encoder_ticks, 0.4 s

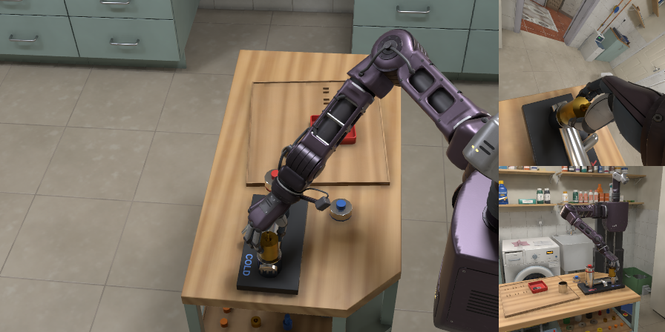R joints 100 51 -134 109 63 -19 28, 472 -151 106, 0 0 -100, 68 73 0, 33, tips 13 16 104, 21 62 105, 4 62 105, -9 35 48, -18 34 43. Torso joints 764. Base. Camera 118 745 1319, 27 -64 -72, -94 -34 -6
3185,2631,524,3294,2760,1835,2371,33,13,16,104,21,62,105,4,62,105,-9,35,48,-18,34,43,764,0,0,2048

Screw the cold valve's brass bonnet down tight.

3000,2668,763,3398,2425,1471,2900,18,18,53,89,18,42,99,4,44,98,-9,35,47,-18,34,43,764,0,0,2048
